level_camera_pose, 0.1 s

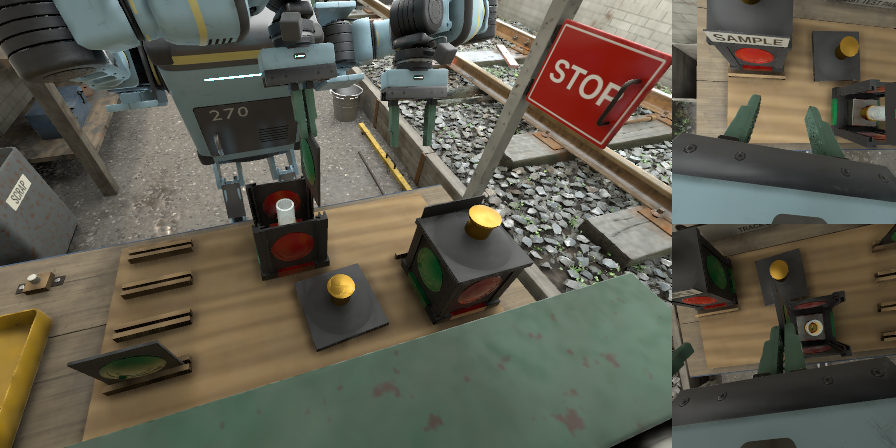R -38 268 459, 16 89 -43, -94 0 -35, 4. L 156 317 517, 6 87 -50, -99 0 -12, 55. Base. Camera 578, 3 73 68, 100 -3 0
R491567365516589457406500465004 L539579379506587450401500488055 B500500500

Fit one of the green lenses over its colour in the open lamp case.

R493570366514589456404500471000
